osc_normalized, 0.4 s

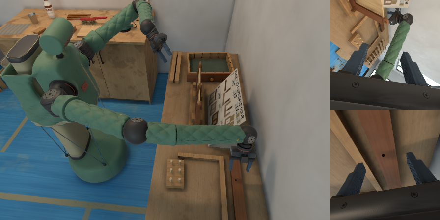R 1047 -528 85, -3 -34 -94, 100 -8 0, 74. L 682 -30 406, 54 -69 -48, 41 -29 87, 60. Base. Camera 721 -1030 1096, -4 66 -75, 100 3 -3

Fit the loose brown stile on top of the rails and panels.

[-0.002, -0.015, -0.037, 0.000, 0.000, 0.000, -0.35, 0.000, 0.000, 0.000, 0.000, 0.000, 0.000, -0.08, 0.000, 0.000, 0.000]
